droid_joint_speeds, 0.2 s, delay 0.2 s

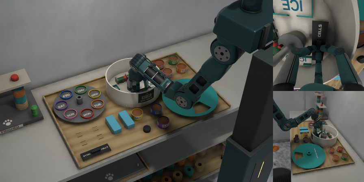R joints -13 18 92 -31 -83 -133, 518 43 63, -1 -1 -100, -79 61 0, 11, tips 0 -14 151, 12 7 151, -12 7 151. Torso joints 696. Base. Camera -566 960 1333, 57 -48 -67, -64 -77 0

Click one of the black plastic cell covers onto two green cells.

[0.00, 0.02, 0.03, 0.00, -0.04, -0.02, 0.88, 0.000, -0.012, 0.001, 0.007, 0.003, 0.001, -0.009, 0.005, 0.001, 0.002, 0.000, 0.000, 0.00]
